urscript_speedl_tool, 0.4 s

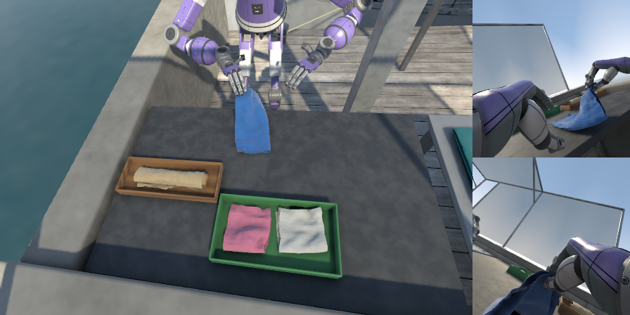R -48 723 765, 31 55 -77, 9 -83 -55, 0, tips 15 38 126, 23 51 126, 4 51 127, -13 47 122. L 150 748 810, -60 66 -46, 29 71 64, 58, tips 15 -10 125, 21 -83 125, 4 -84 125, -13 -84 122. Base. Camera 1647, -9 85 52, 99 11 0

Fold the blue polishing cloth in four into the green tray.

speedl(in_tool([-0.022, 0.111, -0.038, 0.27, 0.11, 0.15]), a=5) # right
rq_move(254) # right
set_thumb([0.000, 0.008, -0.005]) # right
set_index([-0.002, -0.004, -0.003]) # right
set_middle([0.000, 0.000, 0.000]) # right
set_ring([0.000, 0.000, 0.000]) # right
speedl(in_tool([-0.004, -0.061, -0.038, -0.05, 0.12, -0.12]), a=5) # left
rq_move(107) # left
set_thumb([0.000, 0.004, -0.002]) # left
set_index([0.000, -0.004, 0.000]) # left
set_middle([0.000, 0.003, 0.000]) # left
set_ring([0.000, 0.004, 0.000]) # left
set_base([0.000, 0.000, 0.000])
